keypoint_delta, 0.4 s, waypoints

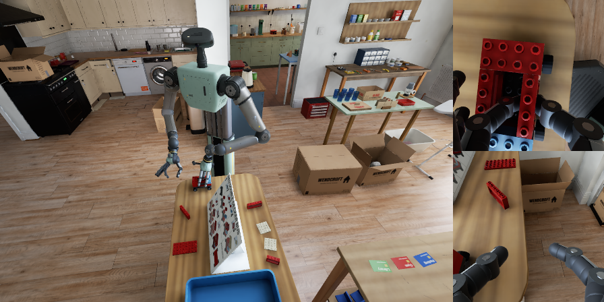R -389 964 994, 5 57 -82, -100 -3 -8, 47, tips 0 -33 144, 23 102 129, 0 31 146, -23 102 129. L -201 1022 1026, -32 94 -14, -14 10 99, 0, tips 0 10 143, 23 -77 145, 0 -6 145, -23 -78 145. Base. Camera 1883, -2 61 79, 100 3 0

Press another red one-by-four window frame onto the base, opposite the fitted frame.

R500500500505500500496500500t500500500i500500500m500500500r500500500 L500500500499500507501499493t500507500i500494497m500493500r500495497 B500500500
